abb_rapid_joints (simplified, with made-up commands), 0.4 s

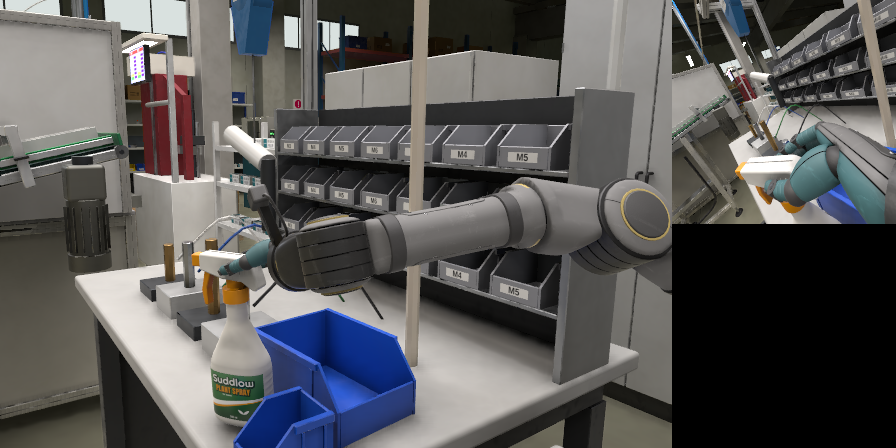R joints 42 56 35 48 76 -77 -8, 550 -455 1071, 51 -78 -35, -84 -55 0, 19, tips 12 23 104, 18 54 105, 3 55 105. Torso joints 494. Camera 812 152 1237, -56 -81 -17, -83 56 0
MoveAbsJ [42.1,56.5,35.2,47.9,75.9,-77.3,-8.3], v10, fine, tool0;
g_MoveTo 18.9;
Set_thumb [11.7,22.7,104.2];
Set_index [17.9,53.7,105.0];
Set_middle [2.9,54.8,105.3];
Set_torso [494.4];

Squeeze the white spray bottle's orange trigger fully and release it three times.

MoveAbsJ [39.7,57.4,34.6,48.1,76.3,-82.7,-5.5], v50, fine, tool0;
g_MoveTo 4.5;
Set_thumb [14.3,39.1,99.3];
Set_index [16.9,43.4,102.1];
Set_middle [3.3,48.5,103.0];
